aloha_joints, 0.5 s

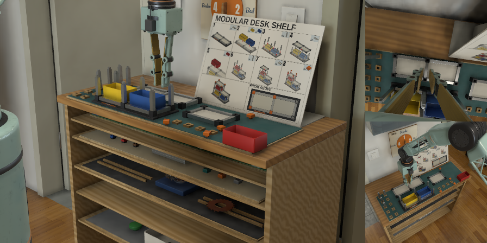R joints -18 52 86 1 42 17, 870 273 76, -1 1 -100, 1 -100 -1, 22. Torso joints 162. Camera -450 -1080 558, 69 65 -32, 69 -73 -1
[-0.309, 0.908, 1.504, 0.017, 0.741, 0.292, 0.12, 0.162]

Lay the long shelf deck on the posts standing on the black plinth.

[-0.312, 0.920, 1.517, 0.004, 0.703, 0.303, 0.12, 0.162]
